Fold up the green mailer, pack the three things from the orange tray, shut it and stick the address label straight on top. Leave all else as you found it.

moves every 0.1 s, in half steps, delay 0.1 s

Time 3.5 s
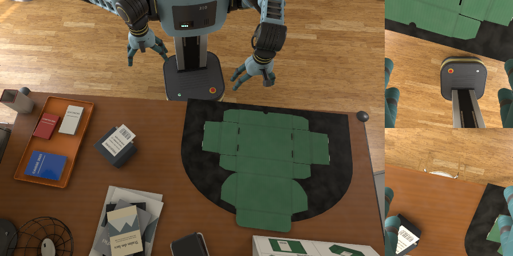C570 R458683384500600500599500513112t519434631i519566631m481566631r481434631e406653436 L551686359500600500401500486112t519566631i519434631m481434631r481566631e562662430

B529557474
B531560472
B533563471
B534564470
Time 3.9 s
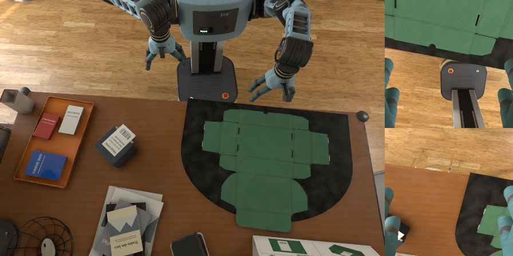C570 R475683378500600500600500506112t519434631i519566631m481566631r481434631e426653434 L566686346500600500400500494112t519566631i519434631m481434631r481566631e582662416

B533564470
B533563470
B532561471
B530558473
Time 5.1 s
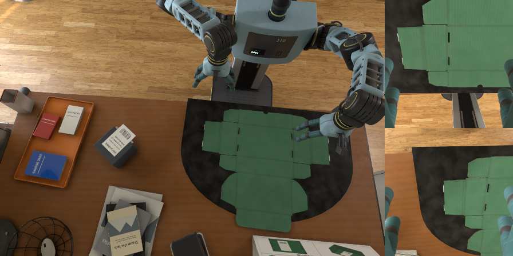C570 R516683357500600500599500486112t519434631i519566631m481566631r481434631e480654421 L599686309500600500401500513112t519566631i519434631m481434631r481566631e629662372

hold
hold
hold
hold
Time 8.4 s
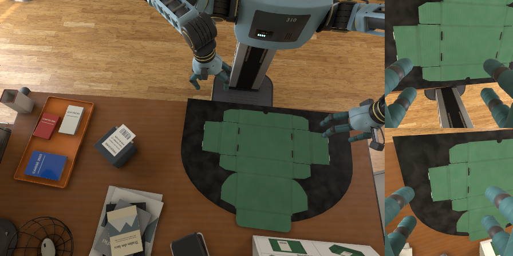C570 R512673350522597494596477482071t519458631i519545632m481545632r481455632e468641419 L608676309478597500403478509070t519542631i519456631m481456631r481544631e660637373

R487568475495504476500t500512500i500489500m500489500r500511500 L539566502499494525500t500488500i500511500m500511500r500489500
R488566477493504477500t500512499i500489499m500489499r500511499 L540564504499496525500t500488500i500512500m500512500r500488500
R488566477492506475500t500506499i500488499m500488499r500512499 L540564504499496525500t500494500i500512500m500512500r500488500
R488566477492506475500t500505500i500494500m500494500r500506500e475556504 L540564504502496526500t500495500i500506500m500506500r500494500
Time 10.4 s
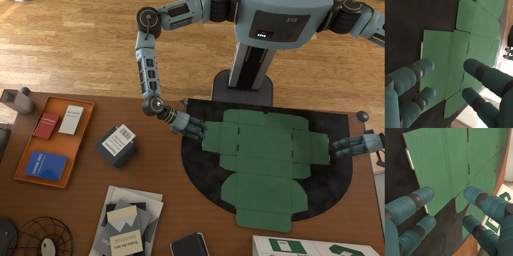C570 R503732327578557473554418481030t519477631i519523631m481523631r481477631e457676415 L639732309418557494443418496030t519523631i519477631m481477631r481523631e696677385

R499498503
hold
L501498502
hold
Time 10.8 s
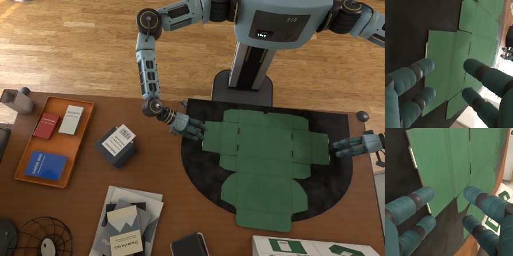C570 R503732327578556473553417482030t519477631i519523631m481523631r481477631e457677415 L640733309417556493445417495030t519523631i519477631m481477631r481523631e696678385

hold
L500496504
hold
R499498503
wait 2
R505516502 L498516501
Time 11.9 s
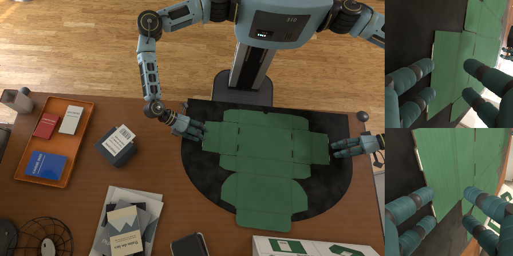C570 R504736327578556473553417482030t519477631i519523631m481523631r481477631e458678414 L639737310417555493445417495030t519523631i519477631m481477631r481523631e695679384

Re502494495 L497506504
Li500498500m500498500
Rt500499500
hold
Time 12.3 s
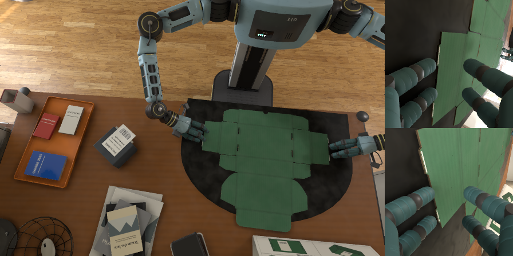C570 R505738327578556473553417482029t519478631i519523631m481523631r481478631e458678413 L639739310417556493445417496028t519523631i519479631m481479631r481523631e695679384

Li500496501m500496501
Rt500498501
R507498501 L492500502i500495501m500495501
R515498499 L486498503
R521498498r500498501 L479498504i500495501m500494501
R521498498t500498500r500498500 L479498504i500495501
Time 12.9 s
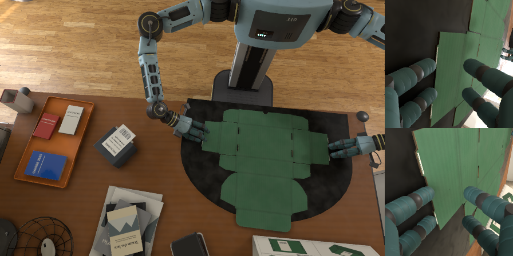C570 R506738327578556473553417481030t519477631i519523631m481523631r481477631e458678413 L637738310417556493444417496028t519523631i519478631m481478631r481523631e695679384

L484498504i500495501
R512496501499502498500r500499500 L486498503
R512490501498502496500r500501500 L486490503500502504500
R513480500498502492500t500502500 L486482503499500507500m500499502
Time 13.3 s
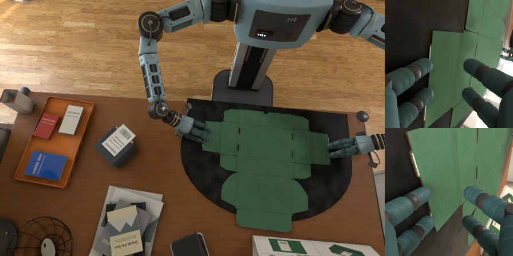C570 R507737327578557473554418481033t518474631i519523631m481523631r481476631e458678412 L636738310418556493444417496032t519523631i519475631m481474630r481523631e695679384

R516470501496500488500t500504500 L484472504499500512500i500501500m500501502
R518462500495500487500t500507500 L483464506498498514500i500503500m500505501
R523460502495500485500t501510499 L477460507499500516500m500511500
R530460501495502482500t501512499 L472460507498500519500m500519499
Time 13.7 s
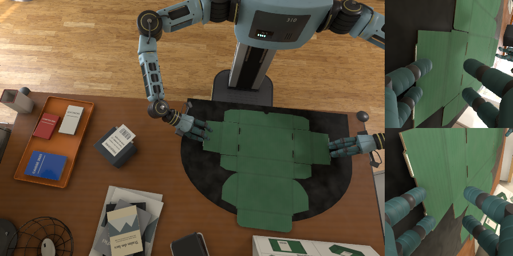C570 R508733326580553472550415483038t518469632i519523631m481523631r481477631e458677414 L635733310415553493447415496031t519523631i519475632m481459633r481523631e695679385

R538462499495502480500t501513499 L463460507499500521500m500525498e502498499
R540466500495502480500t501511499 L462462510501498520500m500532497e502498504
R516468510498500492500e500506500 L483462515503498510500m500537496e509490513
R486468530503500505500t500494503e490486534 L513462525503500496500m500529494
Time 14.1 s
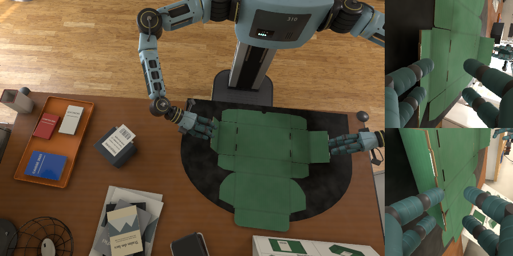C570 R513725326584545471543411485019t519488628i519523631m481523631r481477631e457677415 L631726311412546494454411497030t519523631i519477631m481472632r481523631e696678386

R488474564505498513500t500492503e482486561 L521472559501502488500m500512497
R511482597502496513500t500493501e480492580 L513484597501504488500m500494501
R535496617503492510500 L499498622500506491500m500487503
R543504620502492508500 L490504626500508491500
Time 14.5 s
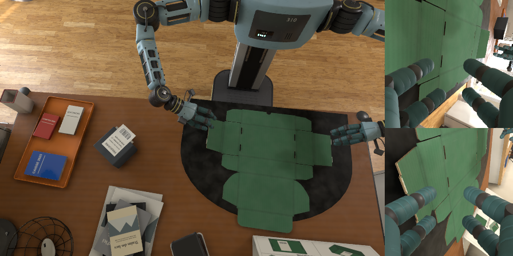C570 R513722337581551473549414484028t519479631i519523631m481523631r481477631e454675424 L633723322414551495449414497030t519523631i519477631m481487629r481523631e701676394

R548518608504492507500 L481518617500508491500m500493501
R555532591504492507500 L469532603501508493500
R559552560 L456552572
R559566528 L449564541
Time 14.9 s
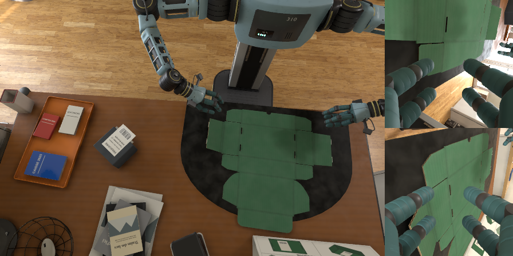C570 R521726355580555476553417485030t519477631i519523631m481523631r481477631e453679438 L630726341417555498445417499030t519523631i519477631m481478631r481523631e706681410

R541552506 L462552517
R522528500 L479528506
hold
hold
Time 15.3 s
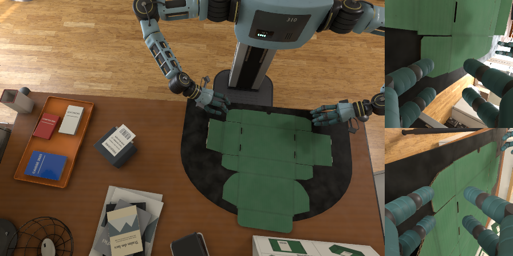C570 R528734356580556478554417485030t519477631i519523631m481523631r481477631e453679435 L624734344417555499445417499030t519523631i519477631m481477631r481523631e705681409

hold
R512510501 L510510497500502500500
R523520502500502500500 L517520494500504500500
R527526504 L515526495
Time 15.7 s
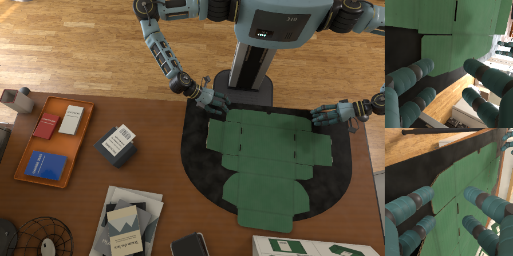C570 R529734357580556478554417485030t519477631i519523631m481523631r481477631e453679435 L624735344417555499445417500030t519523631i519477631m481477631r481523631e705681409

R521522503 L504524498
R519514502498502501500 L492514502
R521506501 L482504505499500498500
R522500500 L478500505i500499500
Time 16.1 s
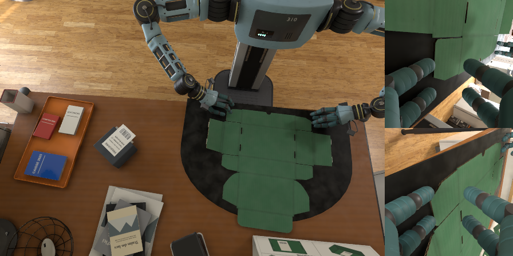C570 R533738357580556477554417484030t519477631i519523631m481523631r481477631e453679431 L625738343417555500445417500029t519523631i519478631m481478631r481523631e705681406

R521498498500500500500 L478500505
R514498497 L484498504i500498500m500499501
R511496499 L488498504
R511490499500500496500 L488490504502502504500
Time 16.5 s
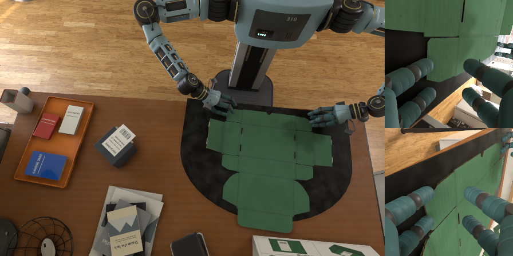C570 R535738357579557476554418484030t519477631i519523631m481523631r481474631e453679430 L623738344417556500444417501031t519523631i519475631m481477631r481523631e705681406

R512478501499498494500r500504500 L488480504501502506500
R514468502497498490500 L485468505501502511500i500503501
R517462503495498487500r500509499 L483462506501502515500i500507500
R521460503495498482500r500512499 L479458508500502518500i500512499
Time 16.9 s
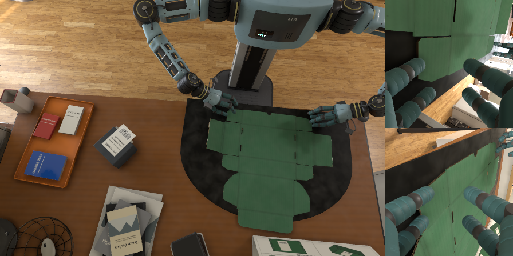C570 R536734356580555476552416484030t519477631i519523631m481523631r481468632e453679430 L622735344416554500446416500041t519523631i519466632m481477632r481523631e705681406

R528460502495498482500r500516499 L473460509501502520500i500517499
R538462499495498480500r500519498 L464462509501502520500i500522498
R539468498495498482500r500520498 L462468510503502519500i500526497
R505488502500498496500r500509500 L490486503503502505500i500525497
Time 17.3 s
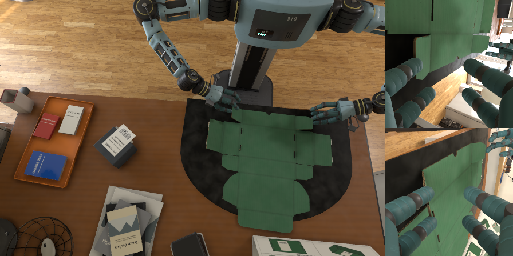C570 R538727356583549474547413487030t519477631i519523631m481523631r481479629e453678432 L620728344413549499451413501042t519523631i519465632m481477632r481523631e705680408

R458508506505498511500r500499502 L536506495502502490500i500513498
R438532511507500519500r500494502 L559530493499500480500i500499501
R448548513505500520500r500491502 L555548497499500480500i500491502
R469542509505500513500r500491501 L532542497500500487500i500489502
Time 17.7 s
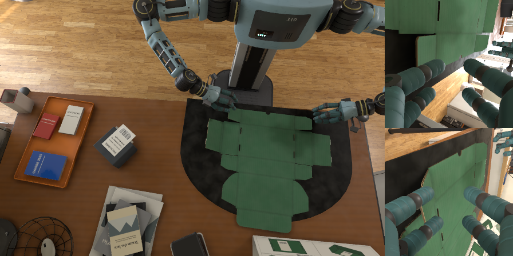C570 R534729357582552476550415485030t519477631i519523631m481523631r481484630e453679434 L623729344415552500448415500020t519523631i519487630m481477632r481523631e705681409

R485524501
hold
L501500502
hold
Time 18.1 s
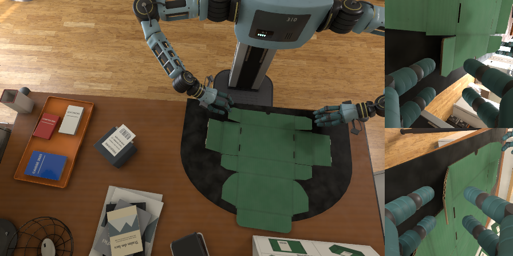C570 R531734357580556477554417484030t519477631i519523631m481523631r481477631e453679434 L626734343417556501444417500029t519523631i519478631m481477632r481523631e705681408

L495494503500500496500
R501500502 L464470505500502478500
R501502502499500503500 L429446507499502458500
R501502502500500504500 L399442495497502441500
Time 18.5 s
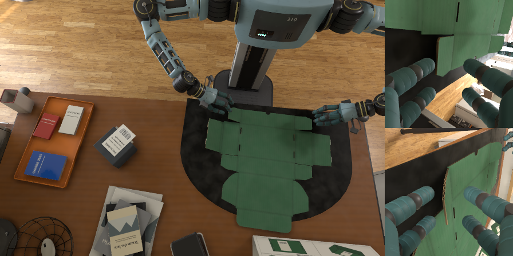C570 R532734357579556477554417484030t519477631i519523631m481523631r481477631e453679434 L624732344421561501439421500029t519523631i519477631m481477632r481523631e705680408

R501502502 L389460476496504435500e438440361
R503502501502500504500 L392486442496506435500
L400506414494510436500
R503502501502500504500 L406516398493512437500
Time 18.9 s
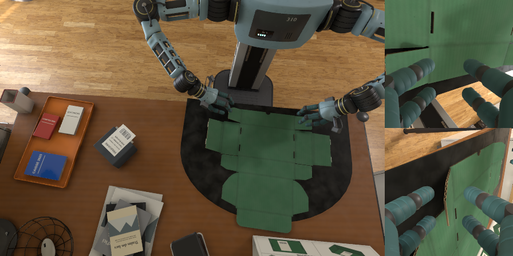C570 R532734357578558477556419483030t519477631i519523631m481523631r481477631e453679433 L606726338449586503414449504029t519523631i519477631m481477632r481523631e696672387

R503502501 L409524396493514438500
R503502501500500504500 L421546410493512447500
R503502501500500504500 L438568431495510460500e351502432
R505500502500500504500 L466574459495506476500
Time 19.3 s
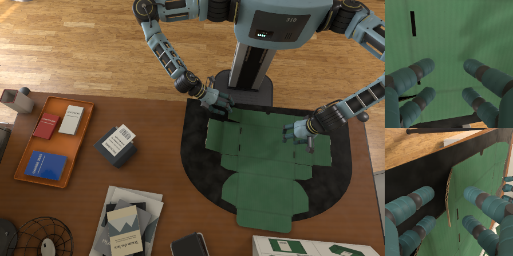C570 R532735357577560477557420483030t519477631i519523631m481523631r481477631e453679433 L592732321482598503402482513029t519523631i519477631m481477632r481523631e667663363

R508500503 L486560482497502490500
R522498500500500500500 L501536497
R537496497498500496500
R548488493497500490500e506492468 Li500499500
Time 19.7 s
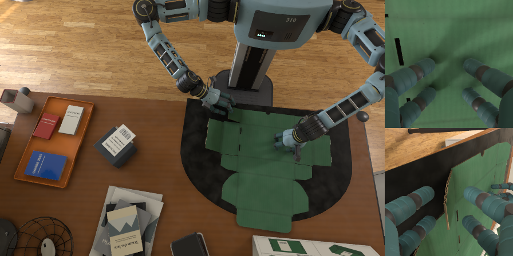C570 R534735357576561477558421483030t519477631i519523631m481523631r481477631e453679432 L589741317490599502402490515029t519523631i519478631m481478631r481523631e655665358

R550476493497500486500e506490472 Lm500499500
R551462494496500484500 L503510501i500498500
R552454496495500485500
R560458494 Li500497501m500498501
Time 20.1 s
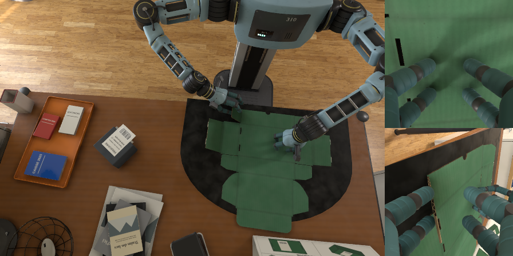C570 R542731355580554476552416484030t519477631i519523631m481523631r481477631e454677427 L589741317490600501402490515028t519523631i519478630m481478630r481523631e655665358

R569470490498500496500
R577488488503500505500
R578504490505500513500 Li500497501
R572522491505500518500
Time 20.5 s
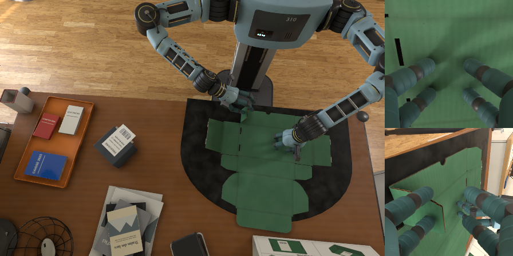C570 R554726354581554476551416485030t519477631i519523631m481523631r481476631e456674419 L588741317490600501402490515029t519523631i519478631m481477631r481523631e655665358

R559534493505500520500
R546542493505500520500r500502500
R533542494505500520500 Li500496502
R521532496 Lm500498502
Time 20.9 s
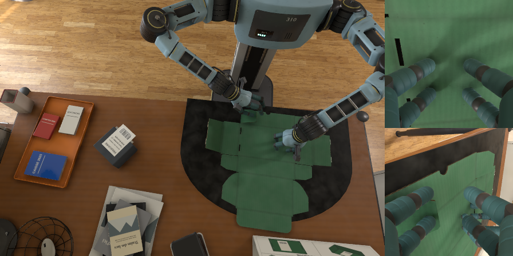C570 R564732352574563478561423482030t519477631i519523631m481523631r481477631e464665404 L588741317490600501402490515029t519523631i519478631m481477631r481523631e655665358

hold
Li500495501
R501502502r500499501 Lm500497501
hold
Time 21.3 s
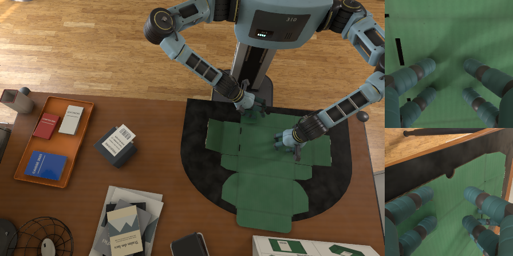C570 R565735352572567479564425481030t519477631i519523631m481523631r481479631e469661398 L588741317490600501402490515029t519523631i519478631m481478631r481523631e655665358

Rr500498501 Li500495501
Lm500497501
Rr500498500
Rr500498500 Li500495501
hold
R502500499r500498500
hold
Rr500498500 Li500495501
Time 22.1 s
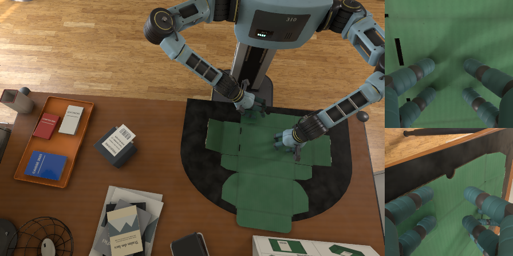C570 R565736352572567479564425481030t519477631i519523631m481523631r481477631e469661398 L588741317490599501402490515029t519523631i519477631m481477631r481523631e655665358

Rr500498500 Lm500497501
Li500494501
hold
R495482503500500504500 L509486500500498504500
R482452505503500510500 L520444499500496509500
R472424503506500521500 L542418494502492521500i500497501
R470410502510500538500 L574422492502488539500i500503500m500501500
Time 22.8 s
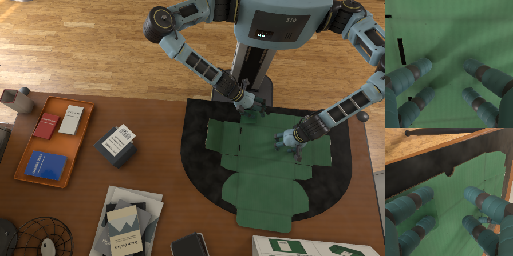C570 R564733352570568479565427481030t519477631i519523631m481523631r481476631e469659400 L589738316488599501402488514034t519523631i519473632m481475632r481523631e657664359

R474422480513496552500r500501500 L599448488503484555500i500504499m500502499
R484448443516494562500 L614466482502482562500i500504499
R494478404516488562500 L620476480503480563500
R501498378515486560500 L622482479505480563500
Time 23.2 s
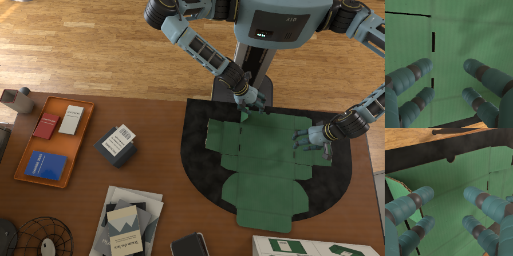C570 R558721349551585485582447478030t519477631i519523631m481523631r481476631e475646401 L603727314462593500408462506031t519523631i519476631m481476631r481523631e678667368

R506520374512484554500 L624494480503484559500
R507546382510486551500 L630510481501490551500
R507578411506488539500 L629532484499494547500e535540543
R502608447 L623556487498498546500e514538520
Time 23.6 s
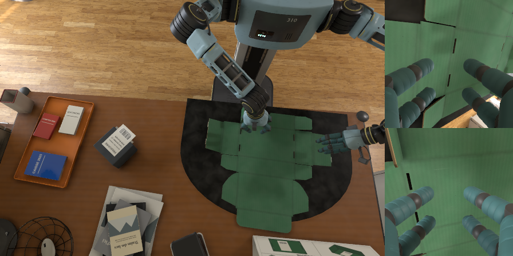C570 R558723328520598497596479482030t519477631i519523631m481523631r481477631e498646384 L624725310432574496427432497030t519523631i519477631m481477631r481523631e693676382

R501604479 L596558490497498538500e502534504
R498568496 L555538494e497524499
R498530501498500501500
R497506504
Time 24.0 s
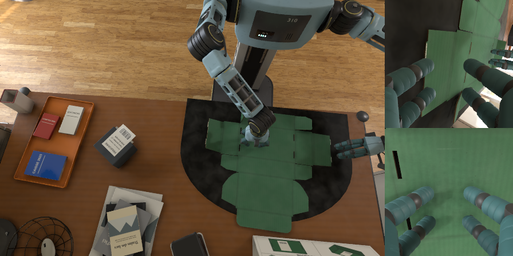C570 R558739321511599499598489485030t519477631i519523631m481523631r481477631e507655377 L641733308417556495444417496030t519523631i519477631m481477631r481523631e695682385

hold
hold
hold
hold
R496500502 L495498503
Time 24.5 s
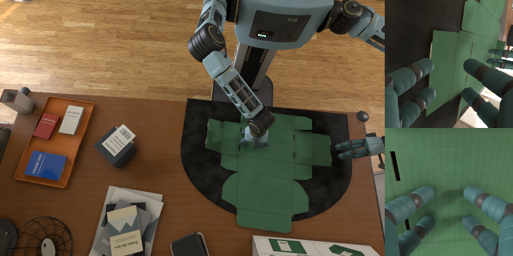C570 R558740321510599499598490485030t519477631i519523631m481523631r481477631e507655376 L642734308417556494444417496030t519523631i519477631m481477631r481523631e695682385

hold
hold
hold
hold
R499504503 L494512501
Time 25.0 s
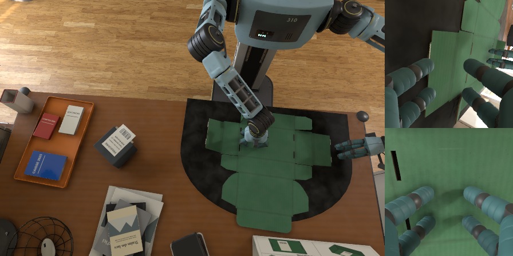C570 R558740321510599499598490485030t519477631i519523631m481523631r481477631e507655376 L641734308417556494444417496030t519523631i519477631m481477631r481523631e695682385

R498508501 L491524500500502500500
R498510501 L491530500
R500510500 L489524501
R500510500 L487514502
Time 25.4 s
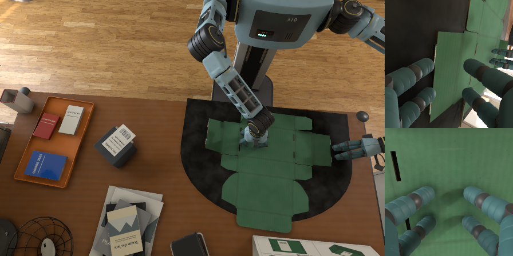C570 R558741321510599499598490485030t519478631i519523631m481523631r481477631e508655376 L640737308417556495444417497030t519523631i519477631m481477631r481523631e694684383

L481506503
Rt499499501 L479500504
R498510501499500498500r500499501 L478498505
L483498502m500498501
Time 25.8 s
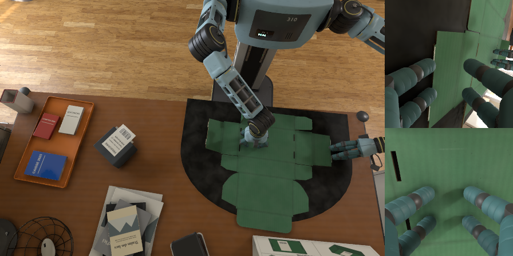C570 R558741321509600499598491485029t519478631i519523631m481523631r481477631e508656376 L638738308417556495444417497028t519523631i519478631m481478630r481523631e694684383

L486498503
L487490502499500503500
L487478502501498506500
R501510502 L486468503501498511500
